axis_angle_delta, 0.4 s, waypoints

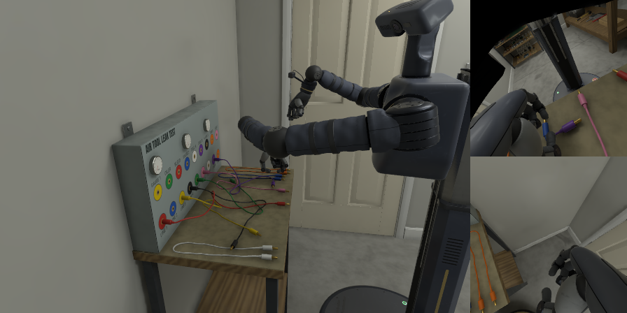R 466 -303 1050, -8 52 -85, 70 -58 -42, 11, tips 17 28 106, 17 66 108, 6 43 74, -10 40 66, -22 39 60. L 478 -15 900, -4 12 -99, 96 27 -1, 12, tips 18 -28 106, 17 -66 107, 7 -44 74, -10 -40 66, -21 -39 59. Base. Camera 170 988 1369, 40 -85 -35, -91 -41 -5

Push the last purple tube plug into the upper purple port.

right position: 0.1 0.0 0.0; rotation: 0.10 0.31 -0.95 0.5; gripper: 1.2; thumb: 0.0 -0.1 0.0; index: 0.0 0.0 0.0; middle: 0.0 0.0 0.0; little: 0.0 0.0 0.0
left position: -0.2 1.4 -2.7; rotation: 0.17 -0.27 0.95 0.1; gripper: 1.2; thumb: 0.0 0.0 0.0; index: 0.0 0.0 0.0; middle: 0.0 0.0 0.0; ring: 0.0 0.0 0.1; little: 0.1 0.0 0.0
base: 0.0 0.0 0.0
